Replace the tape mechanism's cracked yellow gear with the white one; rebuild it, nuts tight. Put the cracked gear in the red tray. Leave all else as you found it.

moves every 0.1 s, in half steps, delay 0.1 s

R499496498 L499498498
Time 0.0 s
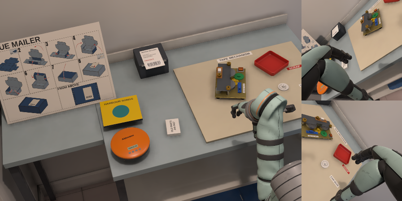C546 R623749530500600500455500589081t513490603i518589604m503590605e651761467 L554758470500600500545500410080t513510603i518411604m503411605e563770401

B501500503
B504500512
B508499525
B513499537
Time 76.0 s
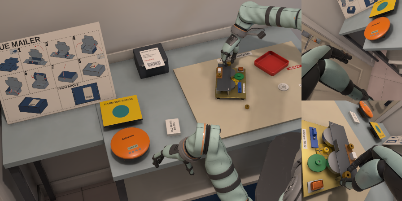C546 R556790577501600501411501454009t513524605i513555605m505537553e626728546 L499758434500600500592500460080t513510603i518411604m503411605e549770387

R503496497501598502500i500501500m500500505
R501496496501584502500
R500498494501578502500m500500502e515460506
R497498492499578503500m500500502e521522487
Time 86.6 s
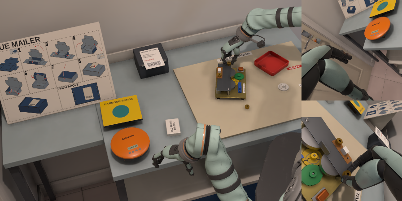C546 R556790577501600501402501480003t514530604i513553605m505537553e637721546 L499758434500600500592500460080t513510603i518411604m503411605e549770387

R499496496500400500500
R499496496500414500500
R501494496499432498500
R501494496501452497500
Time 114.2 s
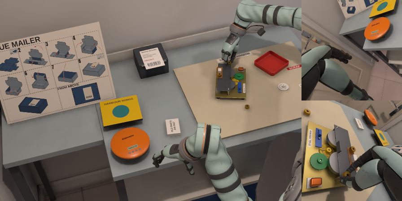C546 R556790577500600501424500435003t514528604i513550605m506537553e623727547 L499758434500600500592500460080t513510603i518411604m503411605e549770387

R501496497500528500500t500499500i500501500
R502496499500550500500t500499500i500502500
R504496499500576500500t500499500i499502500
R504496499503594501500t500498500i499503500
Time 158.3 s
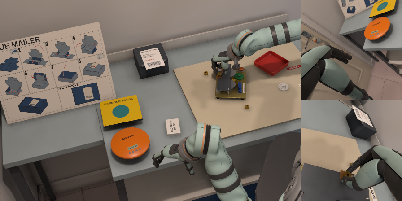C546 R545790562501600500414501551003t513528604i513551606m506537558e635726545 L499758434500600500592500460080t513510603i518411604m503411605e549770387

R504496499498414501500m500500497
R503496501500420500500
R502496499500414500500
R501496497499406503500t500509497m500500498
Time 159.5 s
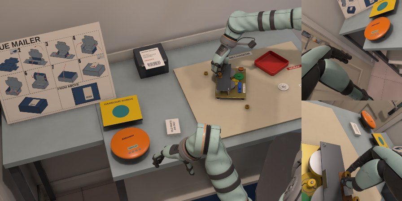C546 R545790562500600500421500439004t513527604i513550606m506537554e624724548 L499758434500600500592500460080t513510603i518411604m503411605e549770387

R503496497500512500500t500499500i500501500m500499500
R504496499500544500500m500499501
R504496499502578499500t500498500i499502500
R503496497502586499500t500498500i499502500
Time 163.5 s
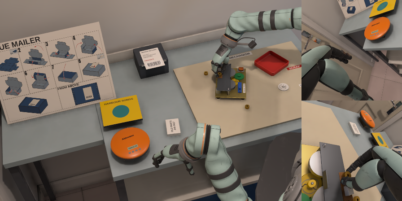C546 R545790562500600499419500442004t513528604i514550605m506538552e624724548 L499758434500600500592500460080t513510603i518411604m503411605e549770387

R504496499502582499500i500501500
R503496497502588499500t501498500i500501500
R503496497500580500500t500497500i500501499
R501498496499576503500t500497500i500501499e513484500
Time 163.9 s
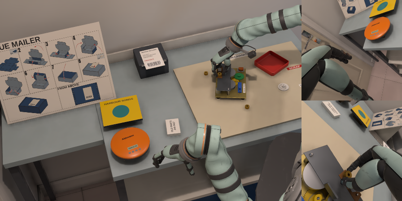C546 R545790562502600500400502493007t513526604i513554606m506538552e631716549 L499758434500600500592500460080t513510603i518411604m503411605e549770387

R498498494501578502500t500498500e524542484
R499496498501584502500
R501494502503594501500m500500501
R498492501503594501500m500499502
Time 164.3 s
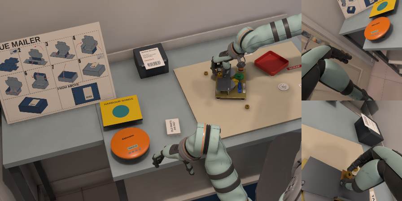C546 R545790562501600498414501552010t513524604i513554605m506538552e635721546 L499758434500600500592500460080t513510603i518411604m503411605e549770387

R498494501503564501500
R499496498502524499500m500499503
Rm500500504
R501496497502500499500i500501500m500500503
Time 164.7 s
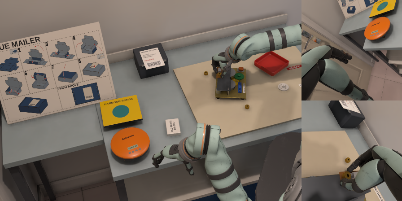C546 R545790562500600499440500580009t513524604i513555605m506537555e633731543 L499758434500600500592500460080t513510603i518411604m503411605e549770387

hold
R501496497t500502500i500500501m500500505
Rt500505500i500497500
R501498497i500496500
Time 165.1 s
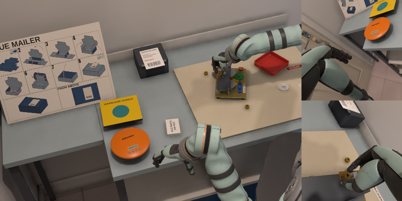C546 R545790562500600500440500580009t513525604i513556605m506536560e633731543 L499758434500600500592500460080t513510603i518411604m503411605e549770387

R501498497500498500500t500504500i500495500
R502496499500496500500t500499500i500496500
R502496499500496500500t500502500i500499500
R501498497500492500500t501506498i501496498
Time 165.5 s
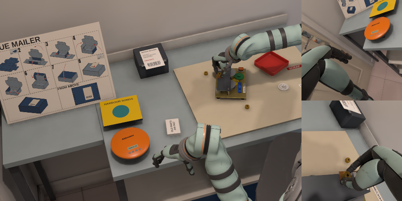C546 R545790562500600500438500578006t513526605i513552606m506537562e633731543 L499758434500600500592500460080t513510603i518411604m503411605e549770387

R501496497500474500500t500511497i501492497m500500497
R503496497500454500500t501512496i502490496
R503498495500430500500
R503498495497410499500t500510497m500500497
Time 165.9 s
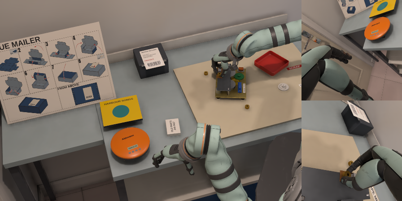C546 R545790562501600500420501560003t513529604i513552605m506537560e635727545 L499758434500600500592500460080t513510603i518411604m503411605e549770387

R503496497498408501500
R503494501501416502500t501508498m500500497
R501496502500420500500
R499496498498410501500i501488497m500500497
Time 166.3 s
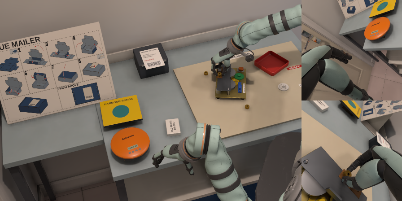C546 R545790562501600500400501498003t513529604i514552605m506537557e633714549 L499758434500600500592500460080t513510603i518411604m503411605e549770387

R499494496499408503500
R499496496499430503500
R499496496498456501500m500501498
R501494496500480500500
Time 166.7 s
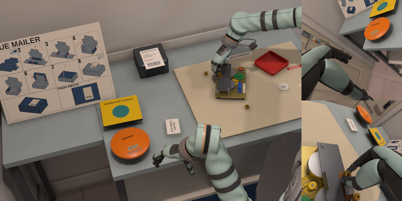C546 R545790562500600500417500444003t513529604i513551605m506537554e626722548 L499758435500600500592500460080t513510603i518411604m503411605e549770387

R501496496
hold
R501496497500500500500
hold
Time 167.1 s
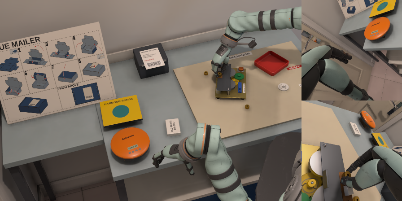C546 R545790562500600500420500440004t513528605i513551605m506538553e624723548 L499758434500600500592500460080t513510603i518411604m503411605e549770387

Rt500507498i501494498
R501496497500504500500t500501500i500499500
R501496497500522500500t500499500i500501500
R502496499502560499500t500498500i500501500
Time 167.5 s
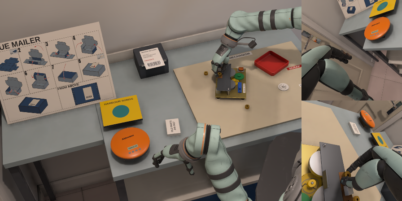C546 R545790562500600499418500443005t513527605i513552606m506538553e624723548 L499758434500600500592500460080t513510603i518411604m503411605e549770387

R504498499501586497500t500498500i500502500
R503498497500586500500t500497500i500502500
R503496495501580502500i500502500e518464504
R499496492501578502500e527512491
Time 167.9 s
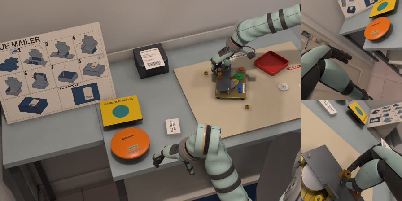C546 R545790562501600500400501498009t513525605i513555606m506538553e631715549 L499758434500600500592500460080t513510603i518411604m503411605e549770387

R498496494500582500500i500501499e525558479
R501496502500588500500t500499500i500500499m500499502
R501496504503596501500m500500505
R499494503504586501500m500500505
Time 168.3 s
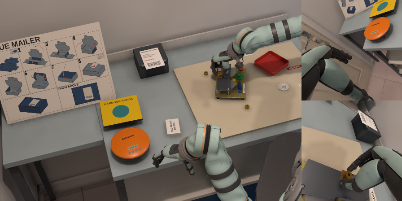C546 R545790562501600498418502558010t513523605i513555605m506537554e635723546 L499758434500600500592500460080t513510603i518411604m503411605e549770387

R498494501503548501500i500500501m499500505
Rm499501503
Rm500500502
Rm500500502
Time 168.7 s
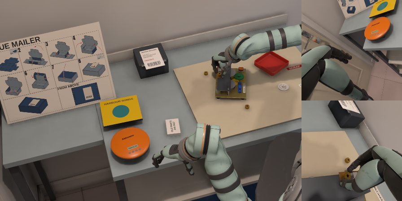C546 R545789562499600499440500580011t513523605i513556606m505538559e633732543 L499758434500600500592500460080t513510603i518411604m503411605e549770387

hold
Rt500503500i500497500m500499503
Rt500506500i500494500
Ri500493500
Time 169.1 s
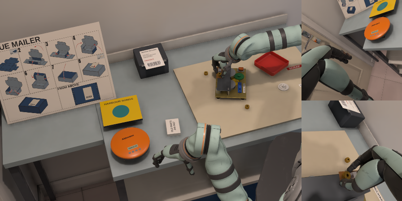C546 R545790562500600499440500580009t513524605i513554606m505537562e633732543 L499758434500600500592500460080t513510603i518411604m503411605e549770387

R501498497500498500500t500506500i501493500
Rt500503499i501496499
R503498497502496499500t500507497i501493497m500500499
R503498497502492499500t501511496i502489495m500500497
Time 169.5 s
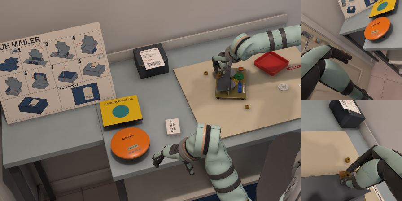C546 R545790562500600500439500579005t513527605i513551606m505536563e633731543 L499758434500600500592500460080t513510603i518411604m503411605e549770387

R501496497500476500500t501512496i502487495
R501496497500456500500m500500497
R503496495498432501500m500500497
R504498494497410499500
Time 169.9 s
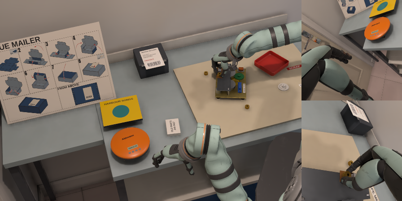C546 R545790562500600500421500561003t513528604i513551606m505537559e635728544 L499758434500600500592500460080t513510603i518411604m503411605e549770387

R504496494498408501500
R504496499501418502500t501509498m500500497
R503496501500420500500
R502496499500410500500
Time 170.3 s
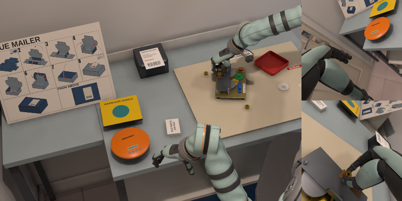C546 R545790562501600500400501500003t513529604i513552606m506537556e633714549 L499758434500600500592500460080t513510603i518411604m503411605e549770387

R501496496499408503500m500500498
R501496496497426503500
R499496496498452501500
R499496496500478500500m500501498
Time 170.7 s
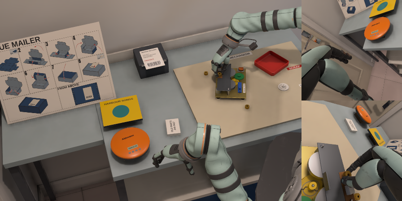C546 R545790562499600499417499444003t513529605i513551606m506537554e626723548 L499758435500600500592500460080t513510603i518411604m503411605e549770387

hold
hold
R501496497
Rt500507498i501492498
R501496497502504499500t500502500i500498500
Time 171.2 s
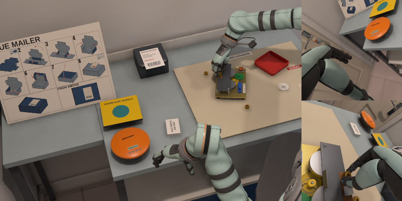C546 R545790562500600499420499440004t513528605i513550606m506538552e624724548 L499758434500600500592500460080t513510603i518411604m503411605e549770387

R503496497502518499500t500499500i500501500
R503496497499556498500t500499500i500501500
R504498499499584498500t500498499i500502499
R504496499502586499500t501497500i500502500
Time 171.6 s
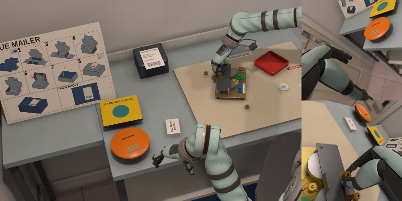C546 R545790562501600500410501457006t513527605i513552606m506538552e628721548 L499758434500600500592500460080t513510603i518411604m503411605e549770387

R503496497501578502500t501496500i500503499
R500498494499576503500t500497500i500502499e518498496
R497498492500580500500t500498500i500502499e525554481
R497496499503586501500i500501500m500500501e517574475
